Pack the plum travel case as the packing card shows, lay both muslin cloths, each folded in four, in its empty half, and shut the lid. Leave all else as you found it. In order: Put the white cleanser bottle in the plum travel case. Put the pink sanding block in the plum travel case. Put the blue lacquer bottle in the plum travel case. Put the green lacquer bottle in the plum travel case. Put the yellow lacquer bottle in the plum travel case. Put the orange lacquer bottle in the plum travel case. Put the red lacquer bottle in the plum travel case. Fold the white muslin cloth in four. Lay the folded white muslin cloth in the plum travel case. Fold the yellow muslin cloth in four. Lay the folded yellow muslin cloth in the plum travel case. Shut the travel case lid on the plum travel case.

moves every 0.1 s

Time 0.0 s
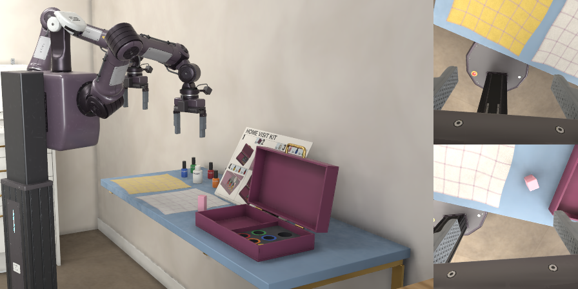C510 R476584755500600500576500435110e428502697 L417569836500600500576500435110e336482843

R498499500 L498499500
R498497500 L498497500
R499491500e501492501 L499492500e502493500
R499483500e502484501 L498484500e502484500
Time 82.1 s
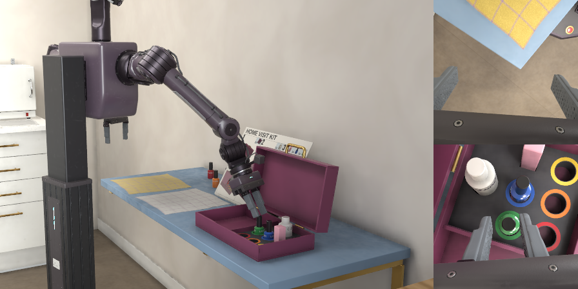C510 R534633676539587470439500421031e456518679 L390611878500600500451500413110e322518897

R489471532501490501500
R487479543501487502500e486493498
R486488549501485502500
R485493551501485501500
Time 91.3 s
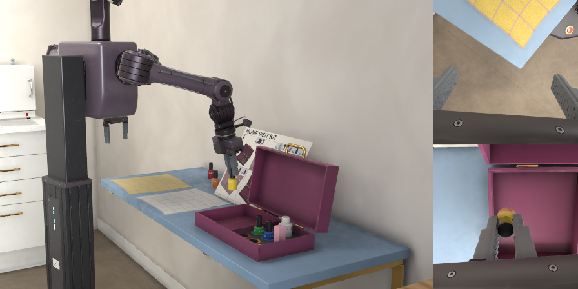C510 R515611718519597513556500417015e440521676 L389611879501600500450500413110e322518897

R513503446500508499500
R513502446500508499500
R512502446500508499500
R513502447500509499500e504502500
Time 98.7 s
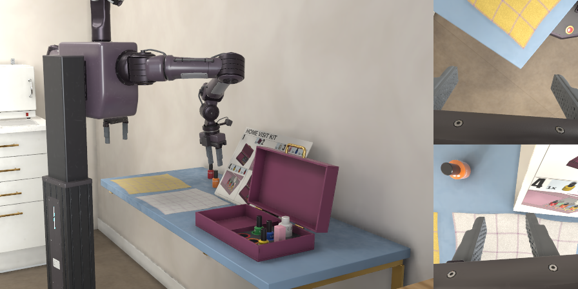C510 R499623819511599510566500425045e512524745 L389611879500600500451500413110e322518897

R497501553500495500500
R498503551500495500500
R498510538e494505541
R499516524500498500500
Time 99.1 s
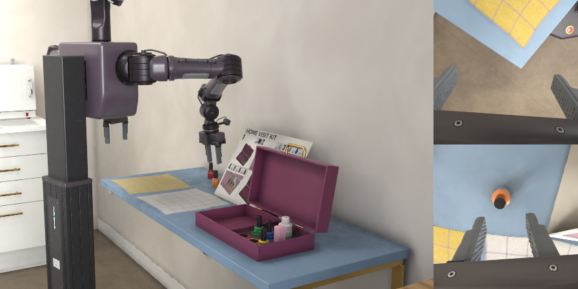C510 R498627838510599509570500429045e510525766 L389611879501600500451500413110e322519897

R500511510
R501503501
R501500498501500500500
hold
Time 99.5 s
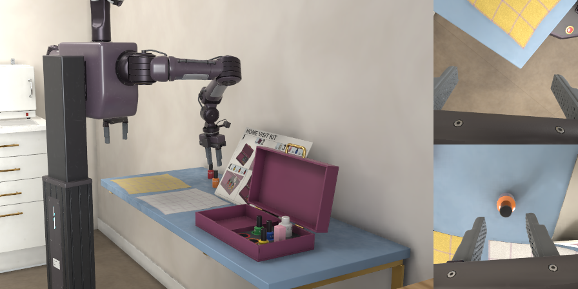C510 R498629840510599510571500429045e510527770 L389611879501600500450500413110e322519897

R500501499
R501507500
R502514501
R503518500
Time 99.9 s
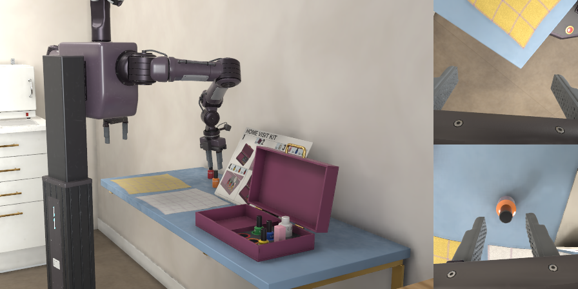C510 R499633841510599510571500429045e509529770 L389611879501600500451500413110e322519897

R502518500
R502516500
R501514500
R500508500
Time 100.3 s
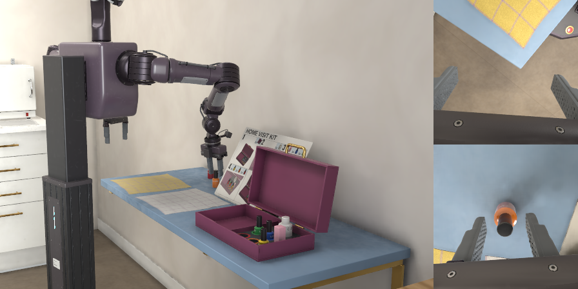C510 R500640841510599510571500429045e508533772 L389611879501600500451500413110e322519897

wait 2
R500499499500500500460
R500499499500500500460
R500499499501500500460
hold
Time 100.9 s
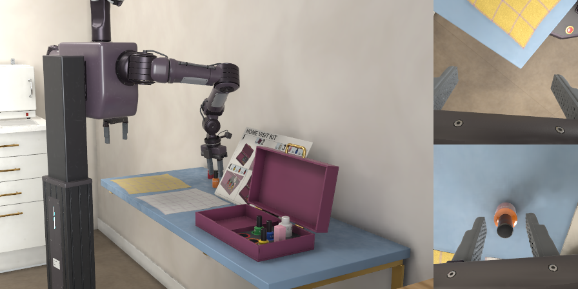C510 R500641841510599510571500430045e508534772 L389611879501600500451500413110e322519897

R499499499500500500500
hold
hold
R500500499500500500468
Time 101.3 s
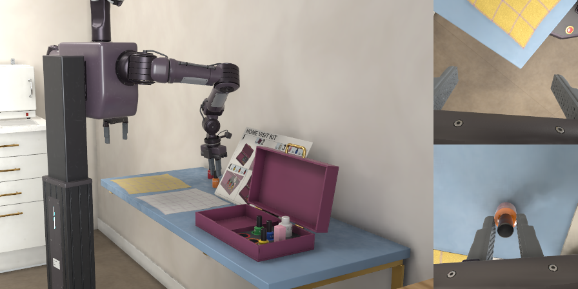C510 R500640841510599510571500430024e508534772 L389611879501600500451500413110e322519897

hold
hold
hold
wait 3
R500486497500502500500e502490497
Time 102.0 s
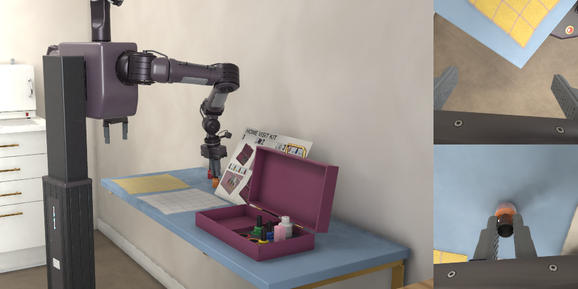C510 R500640841510599510571500429015e508534772 L389611879501600500451500413110e322519897

R499471493500504500500e504482492
R498465481500506500500
R495468466500507500500
R494478454500506500500
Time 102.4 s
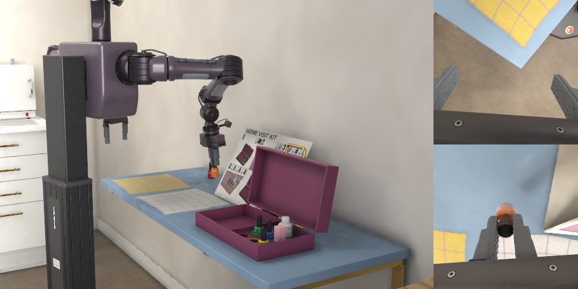C510 R499627834511599509565500424015e511526763 L389611879501600500451500413110e322518897

R493490448500506500500
R493497446500506501500e501496454
R493498447500505501500
R493498447499505500500
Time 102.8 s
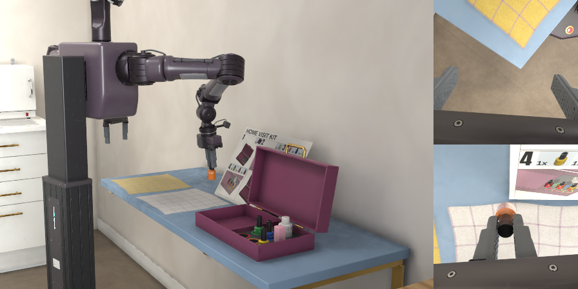C510 R495624808511599509557501418015e511525741 L389611879501600500451500413110e322519897

R494498446499505500500
R496498446500505500500
R498498446500506500500
R501498446500507500500
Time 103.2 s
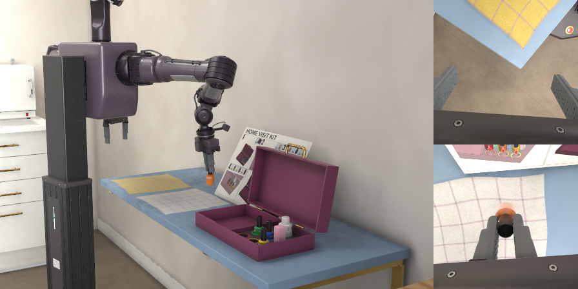C510 R494624787512599508551501414015e503526715 L389611879501600500451500413110e322519897

R503498447500508500500
R505498448499512500500
R506498449499516500500
R508498450500518500500e447504461
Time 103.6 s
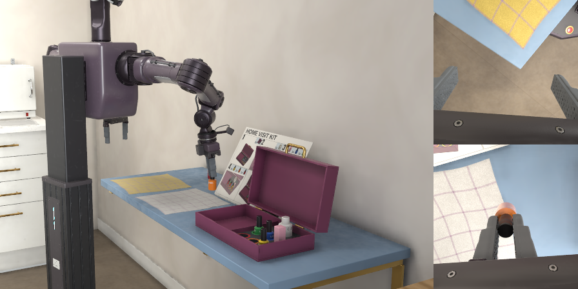C510 R497623761513599505532501405015e482527692 L389611879500600500451500413110e322519897

R509498450500518500500e446505468
R511498449500518500500e449502476
R513498448499518500500e455501482
R514497448499518500500
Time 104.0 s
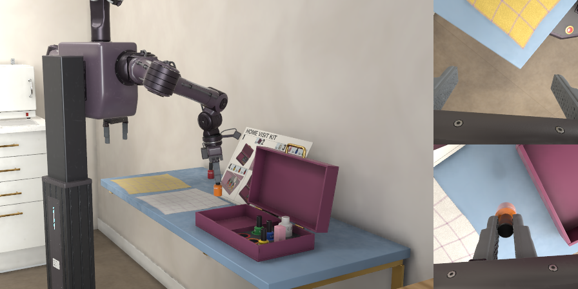C510 R502622742513599502508501400015e459529680 L389611879500600500451500413110e322518897

R515497449500518499500
R515497449500518499500e470498494
R514497448499518500500e478501497
R515497448499517500500
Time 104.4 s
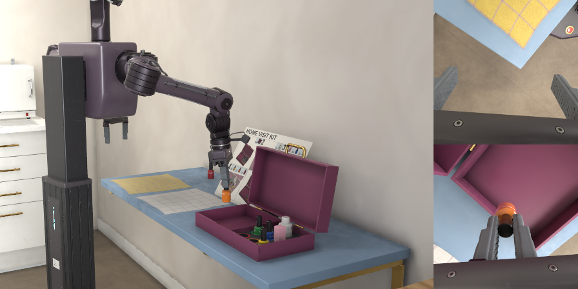C510 R509621716513599497477500403015e445528677 L389611879501600500451500413110e322518897

R515498449500517500500
R514498449500518500500e497488499
R514497450500518500500e502488499
R514497449500518500500e503495500
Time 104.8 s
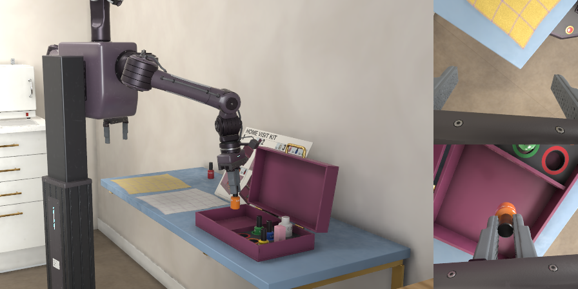C510 R516620694511599494452500412015e443524676 L389611879500600500450500413110e322518897

R515497449499518499500e505500500
R514497449499518499500e508501500
R514497450500518500500e513501501
R513500453500517500500e517503502
